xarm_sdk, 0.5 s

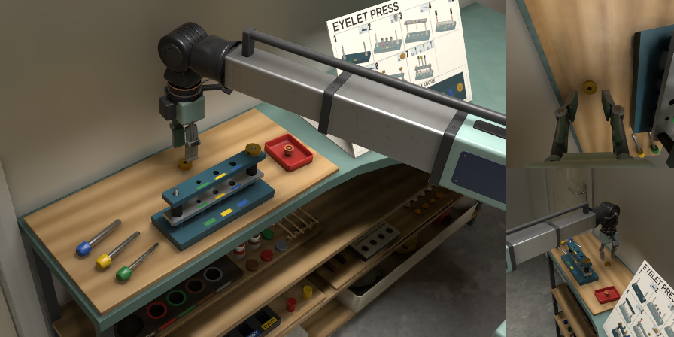R 808 231 68, 0 0 -100, -99 14 0, 40. Camera 59 795 842, 53 -54 -66, -67 -74 7
arm.set_servo_cartesian([808.2, 231.1, 68.2, 179.8, 0.1, -98.1])
arm.set_gripper_position(356)

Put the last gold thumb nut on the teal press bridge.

arm.set_servo_cartesian([808.6, 229.9, 50.3, 179.9, 0.3, -97.9])
